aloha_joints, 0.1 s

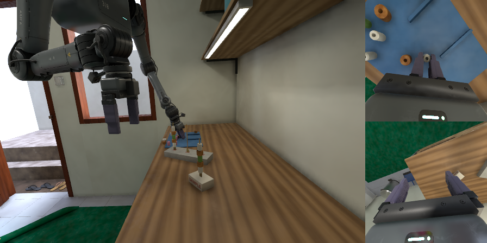R joints -33 -5 9 131 5 -98 -14, 239 -290 298, 0 0 -100, 0 100 0, 94. L joints -11 44 -49 74 4 -38 -76, 238 436 29, 25 28 -93, 73 -68 0, 18. Torso joints 734. Base. Camera 488 -696 394, -20 96 -21, 98 20 -6
[-0.184, 0.771, -0.853, 1.283, 0.066, -0.664, -1.323, 0.19, -0.570, -0.083, 0.149, 2.290, 0.081, -1.714, -0.252, 1.00, 0.734, 0.000, 0.000, 0.000]

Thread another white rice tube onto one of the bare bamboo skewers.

[-0.209, 0.814, -0.839, 1.370, 0.055, -0.708, -1.307, 0.17, -0.570, -0.083, 0.148, 2.290, 0.081, -1.713, -0.251, 1.00, 0.735, 0.000, 0.000, 0.000]
